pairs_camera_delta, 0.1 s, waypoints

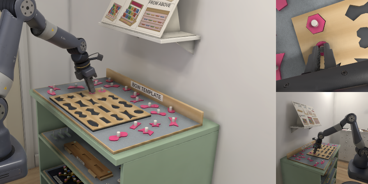R -214 -12 1573, 22 82 52, 61 30 -74, 11. Base. Camera 568, 5 -94 -34

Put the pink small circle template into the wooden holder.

position x=-1 y=+0 z=+1 rotation rx=+0.1 ry=+0.0 rz=+0.1 grip=+11 | base forward=+1 left=+1 turn_left=+0.0
